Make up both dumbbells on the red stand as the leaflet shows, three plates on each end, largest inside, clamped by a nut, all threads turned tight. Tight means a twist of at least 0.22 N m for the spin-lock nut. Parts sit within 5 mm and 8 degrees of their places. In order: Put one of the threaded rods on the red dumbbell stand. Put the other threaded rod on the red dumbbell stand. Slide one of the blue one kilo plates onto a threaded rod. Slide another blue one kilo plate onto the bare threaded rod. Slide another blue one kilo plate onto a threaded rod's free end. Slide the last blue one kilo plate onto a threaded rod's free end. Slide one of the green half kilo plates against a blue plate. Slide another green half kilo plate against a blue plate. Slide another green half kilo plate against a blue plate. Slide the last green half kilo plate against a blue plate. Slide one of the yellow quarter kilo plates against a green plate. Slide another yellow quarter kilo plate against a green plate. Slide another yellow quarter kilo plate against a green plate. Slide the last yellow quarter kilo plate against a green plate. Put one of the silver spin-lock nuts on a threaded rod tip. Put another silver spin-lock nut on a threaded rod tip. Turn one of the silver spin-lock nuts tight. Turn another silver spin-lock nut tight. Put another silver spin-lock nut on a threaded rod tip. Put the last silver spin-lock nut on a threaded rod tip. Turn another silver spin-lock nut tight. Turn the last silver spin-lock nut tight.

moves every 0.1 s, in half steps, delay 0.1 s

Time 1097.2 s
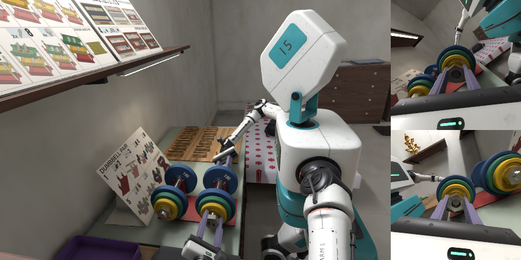C523 R511648462477500403418554520044e583608558 L497648400522500597582554481044e536613296

R498500504519500576500 L500500498481500424500
R500500504523500598500e508512499 L500500500477500404500e494490501
R500500502524500604500 L500500500477500398500
R500500500523500600500 L498498500477500400500
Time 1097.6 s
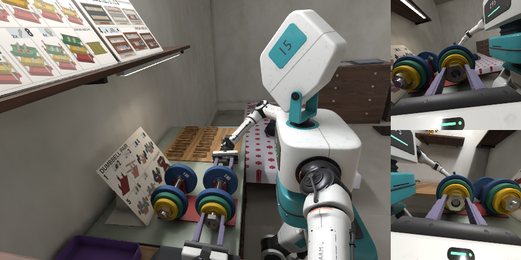C523 R511648462477500403403497523058e584610558 L497648400523500597597497477057e535612296

R500500498522500588477 L500500500478500410478
R500500498512500555500 L500500502488500445500
R500500498501500512500e496496500 L502500502497500488500
R500500498492500463500 L502502502508500537500
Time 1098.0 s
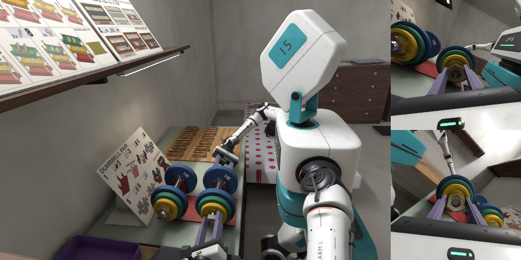C523 R511648462477500403418446520058e586613558 L497648400523500597582446481045e535611296

R500498498481500424500 L502502502519500576500
R500498498475500404500 L502502502523500596500
R500498498475500398500e488486499 L500502502524500604500
R500498498475500400500 L500502502523500602500
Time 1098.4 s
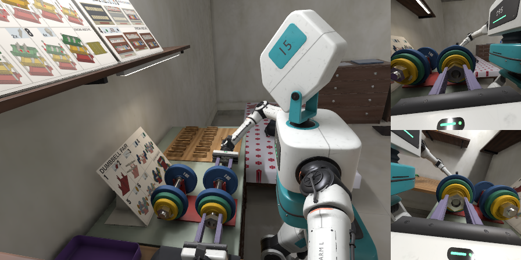C523 R511648462477500403403503523045e585611558 L497648400523500597597502477045e536612296

R498498498476500410512 L500502502522500590512
R498498500486500445500 L500502500512500555500
R498498504495500489500 L498502496503500512500
R498498504506502538500e502504500 L498502496492500463500
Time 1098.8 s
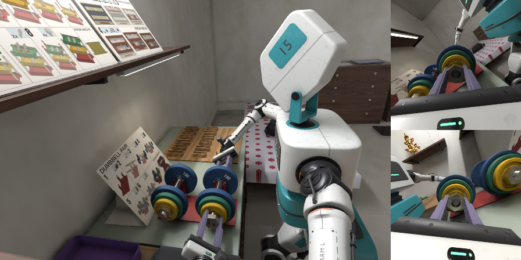C523 R511648462477500403418554520045e583609558 L497648400522500597582554481045e536613296

R498498504517502577500 L500500498481500424500e494490501
R500500502523500598500 L500498500477500404500
R500502502526500604500 L500498500477500398500
R500502500525500600500e510510501 L500500500477500400500
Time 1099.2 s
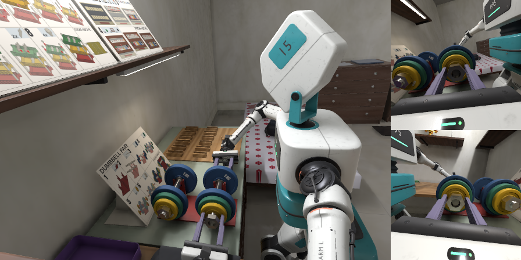C523 R511648462476500403403497524057e585610558 L497648400522500597597497478057e535612296

R500500500522500590478 L500500502478500410478
R500500498512500555500 L500500502486500445500
R500502498503500512500 L500500502497500488500
R500500498492500463500 L500500502510500537500
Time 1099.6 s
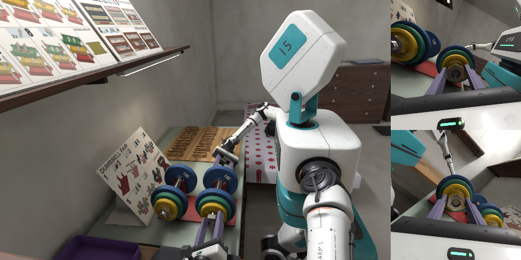C523 R511648462476499403418446520053e586613558 L497648400523500597582446481047e535611296

R502498498481500424500e492484501 L500498502519500576500
R500498498475500404500 L500498502523500598500
R500498498475500398500 L500498502526500604500
R500498498475500400500 L500498502525500600500
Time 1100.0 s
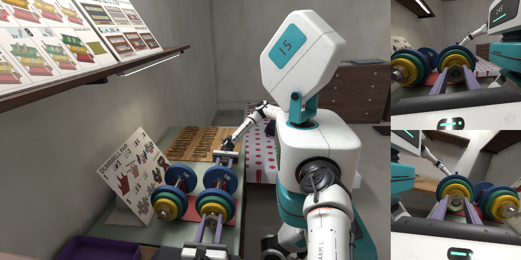C523 R511649462477500403403503523045e585611558 L497648400522501597597503478044e535612296

R498498498476500410500e488488499 L500498502522502590500
R498498498484500445500 L500498502514502555500
hold
hold
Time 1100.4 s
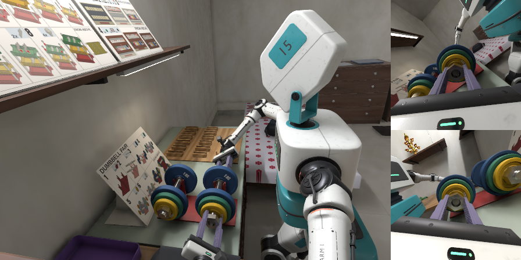C523 R511649462477501403419555520045e583608558 L497648400522500598582554481044e536613296

hold
R498498502498500500512 L500498498500502500513
R498498504501500508500 L500498496499502494500
R498498504509500541500 L500498496492500461500
R500500504517500577500e504510500 L500498496483500423500
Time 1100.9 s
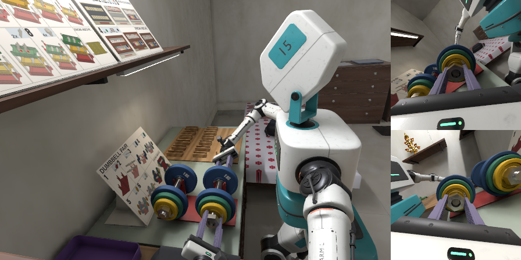C523 R511648462477500403415549520057e583608558 L497648400522500598585550481048e536613296

R502502500523500596500 L500502498477502402500e492494503
R500500500524500604500 L500502500476502396500
R500500500523500600500 L500500500477500400500
R500502500522500588478 L502502500478500410478
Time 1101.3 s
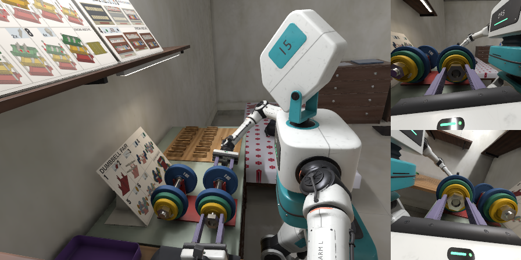C523 R511648462477499403405477523057e585611558 L497648400523500597595477478057e535612296

R500500498514500555500 L500500500488500445500
R500500498503500512500 L500500502497500488500
R500500498490500463500 L500500502508500537500
R500500498481500424500e490486501 L502502502519500576500
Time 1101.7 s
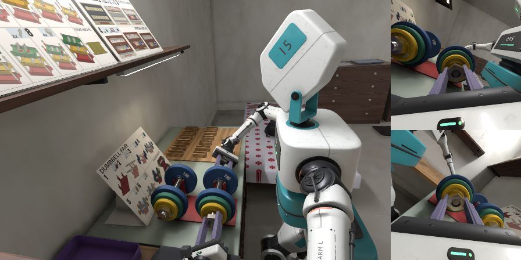C523 R511648462477500403415451520045e586613558 L497648400523500597584450480044e535611296

R500500498475500404500 L502502504523500598500
R500500498474500396500 L500502504524500604500e500500500
R500500498475500398500 L500502504523500602500
R500500498478502410513 L500502502522500590512
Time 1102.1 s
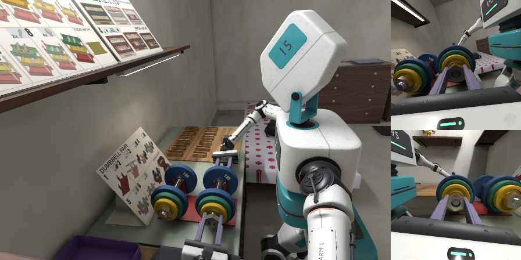C523 R511648462477500403405523522044e584610558 L497648400523500597595523478044e535612296

R500500500486502447500e496490500 L500502500512500555500
R500500504497500488500 L500502498503500512500
R500500504508500537500 L498500498492500463500
R498500502519502576500 L498500498481500424500
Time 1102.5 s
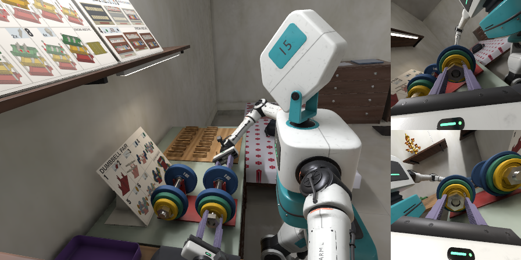C523 R511648462477500403418553519057e583608558 L497648400523500597583553481044e536612296

R500500500523502596500e510512501 L500500498477500404500
R500500500525500602500 L502500500477500398500
R500500500525500600500 L500500500477498400500
R500500500522500590478 L500500500478500410478
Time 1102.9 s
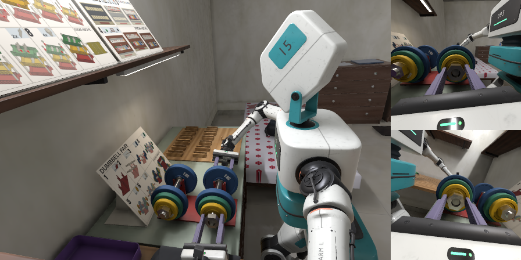C523 R511648462476500403404487523057e585611558 L497648400523500597596487477056e535612296

R500500498512500555500 L500500502488500445500
R498500498503500512500 L500500502497500488500
R500500498492500463500e494490501 L500500502508500537500
R500500498481500424500 L500500502519500576500
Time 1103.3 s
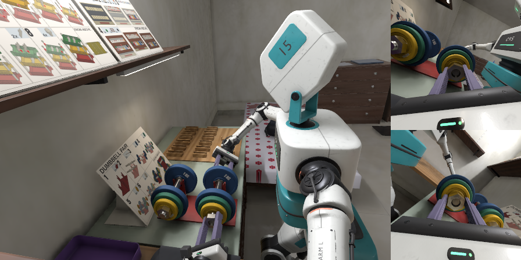C523 R511648462476500403418447520054e586613558 L497648400523500597582447481044e535612296

R500500498475500404500 L500500502523500598500e498498500
R500500498474500396500e486484500 L500500502524500604500
R500500498475500400500 L500500502523500600500
R500500500476500412512 L500500502520500590513
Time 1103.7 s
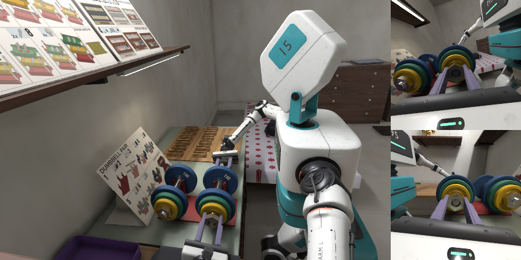C523 R511648462477500403405523523045e584610558 L497648400522500597595523478044e535612296

R500500502486500445500 L500500500512500555500
R498500504494500487500 L500500498503500512500
R499500506506500538500e500502500 L500500496490500463500
R500500504519500578500 L500500496481500424500
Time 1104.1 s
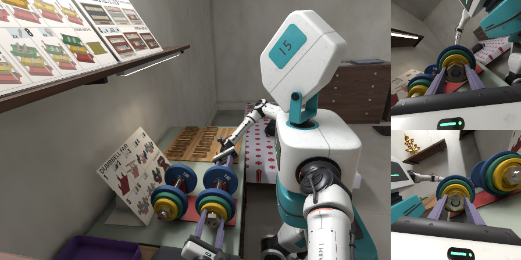C523 R511648462477500403416550520057e583609558 L497648400522500597585549481057e536613296

R502500500523500598500 L500498500477500404500
R502500500523500602500 L500500500477500398500
R500500500525500600500e506510499 L500502500477500400500
R500500498522500590478 L500500500478500410478
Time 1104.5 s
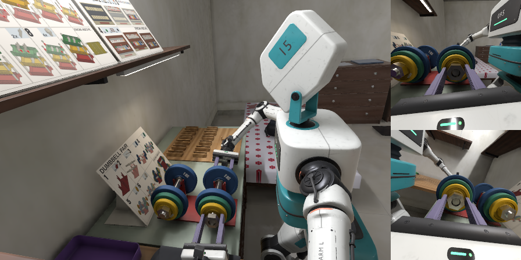C523 R511649462477500403405477523057e585612558 L497648400523500597595477478057e535612296

R500498498512500553500 L500500502486500445500
R500500498503500512500 L500500504497500488500
R500500498492500463500 L500500502510500537500
R500500498481500424500 L500500502519500576500
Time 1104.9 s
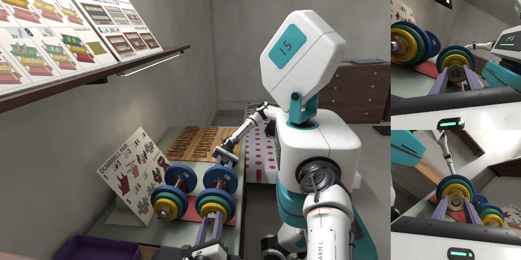C523 R511648462477501403415451519044e586613558 L497648400523500597585451480045e535612296

R500500498473502404500e488488499 L500500502523500596500
R500498498472502396500 L500500502525500602500
R500498498475502398500 L500500502523500600500e500500500
R498500498478502412512 L500500500520500590513
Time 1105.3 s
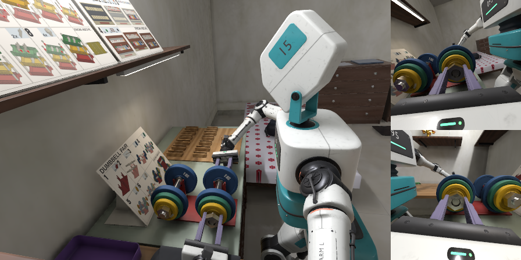C523 R511648462477500403405523522045e584610558 L497648400523500597595522478044e536613296

R498500500486502447500 L500500498512500555500
R498500504497502488500 L498500496503500512500
R498500504508502537500 L498500496492500463500
R500500502517502577500e508506501 L500500498481500424500
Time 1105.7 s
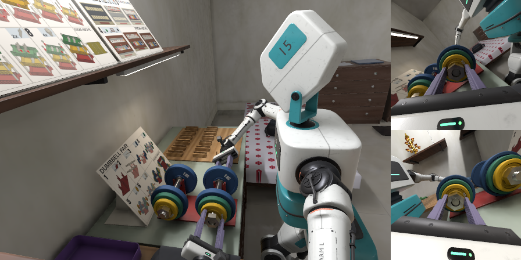C523 R511648462477500403415549520057e583608558 L497648400523500597585549480057e536613296

R500500500523500596500 L500500500477500404500
R500500500525500602500 L500500500477500398500
R500500500525500600500 L500500500477500400500
R500500500522500590478 L500500500478500410478
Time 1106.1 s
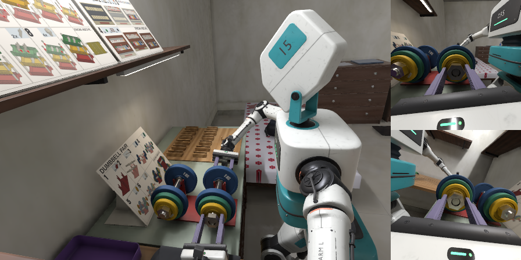C523 R511648462476500403404487523057e585611558 L497648400523500597597487477057e535612296

R500500498512500555500 L500502502486500445500
R500500498501500512500 L500500502497500488500
R500500498492500463500e492488501 L502498502508500537500
R500500498481500424500 L502500502519500576500e498496500
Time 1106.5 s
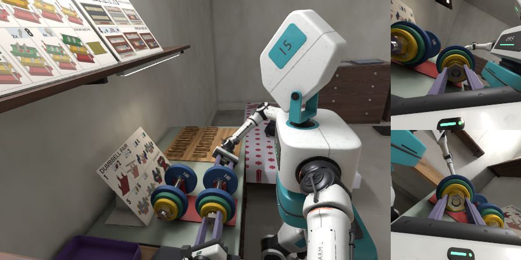C523 R511648462476499403416451521045e586613558 L497648400523500597585450480046e535612296

R500500498477500404500 L502502502523500596500
R500500498474500396500 L500502502524500604500
R500500498475500398500 L500502502523500602500
R500500498478500410500e488486499 L500502502522500590500
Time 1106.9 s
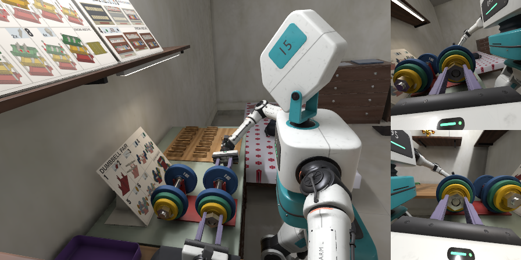C523 R511648462476500403404513523045e584610558 L497648400522500597597513478044e535612296

R498500500486500447500 L500502502512500553500
R498500500494500483500 L500502502504500518500
hold
hold
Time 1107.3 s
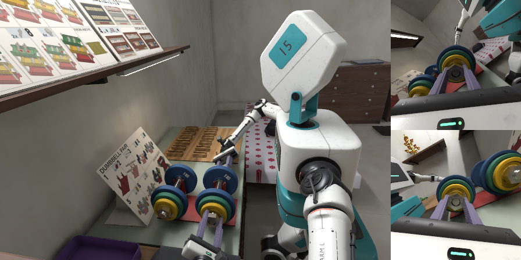C523 R511648462477500403419555520045e583608558 L497648400522500597582555481044e536613296

R498500502498500500512 L498502498500500500512
R500500504501500508500 L498500496497500492500
R500500504509500541500 L498500496489500459500
R500500504517500577500 L498500496481500424500
R500500504523500596500e508514499 L500500500477500404500
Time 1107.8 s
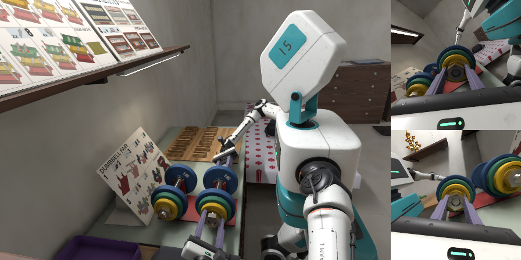C523 R511648462477500403415549521045e583609558 L497648400522500598585549481056e536612296

R500500502526500604500 L500500500476500396500
R500500500523500600500 L500500500477500400500
R500500500522500588478e504508500 L500500500480500412478
R500500498514500555500 L502500502488500445500
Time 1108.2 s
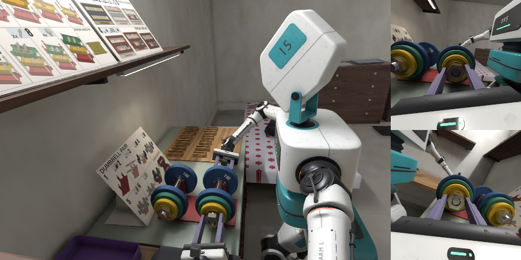C523 R511648462476500403408468522057e586612558 L497648400523500597592468478056e535612296

R500500496503500512500 L500500502497500488500
R500500498490500463500 L500500502508500537500
R500500498481500424500 L500500502519500576500e498496500
R500500498475500404500 L502498502523500596500
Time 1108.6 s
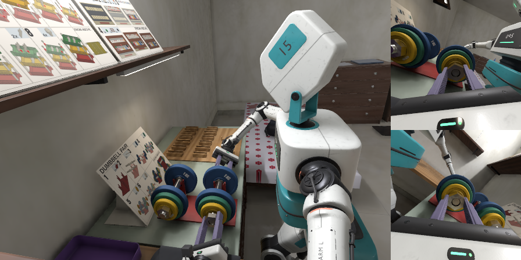C523 R511648462476500403412457521045e586612558 L497648400523500597588457479045e535612296

R500500498472500396500 L502498502525500602500
R500500498475500398500e486482500 L500500502525500600500
R500500498476500412513 L500500500522500590513
R500500500486500447500 L500500498512500555500
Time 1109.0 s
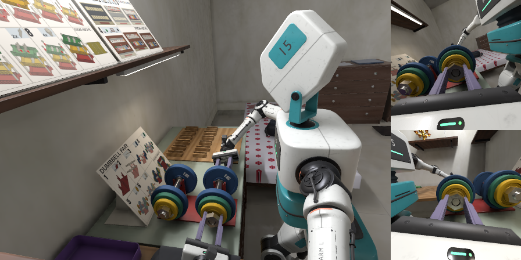C523 R511648462477501403408532522045e583609558 L497648400522500597592532479044e536612296

R500500502497500488500 L500500496503500512500
R500500504508500537500 L500498496492500463500
R500500504517500577500 L500500496481500424500
R500500502523500596500e506512499 L500500498477500404500
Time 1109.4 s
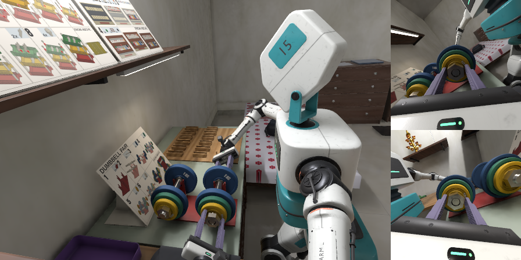C523 R511648462477500403412543521057e583609558 L497648400522500597588543480057e536612296

R500500500525502602500 L500500500476500396500
R500498498523500600500 L498500500477500398500
R500500500522500590477 L500502500478500410478
R498500500514500555500 L500500502488500447500
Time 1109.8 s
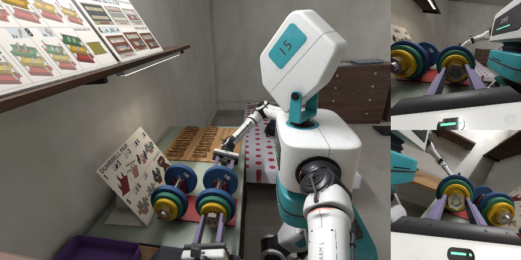C523 R511648462477500403408468522058e586612558 L497648400523500597592468479057e535612296

R500500498503500512500 L500500502497500488500
R500500496490500463500e488490499 L502500502508500537500
R500500498479500424500 L502500504519500576500
R502500498477498404500 L502500504523500596500
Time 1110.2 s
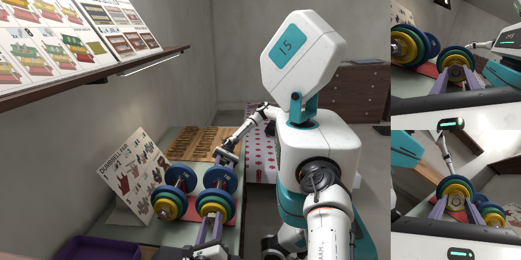C523 R511648462476500403412457522045e585612558 L497648400522500597588457480044e536612296

R500500498474500396500 L502500504524500604500e500500500
R500500498475500400500 L500500504523502602500
R500500500478500412512e488484499 L500500502522502590513
R500500502486500445500 L500500500512500557500
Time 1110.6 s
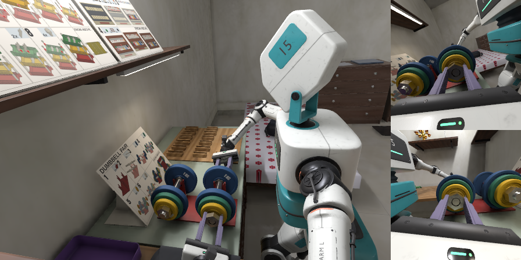C523 R511648462477500403408532522045e584609558 L497648400522500597593531479044e536612296

R500500504495500489500 L500500498504500514500
R501500506508500537500 L500500498492500463500
R500500504519500576500 L500500498481500424500
R500500500523500596500 L500500498477500404500
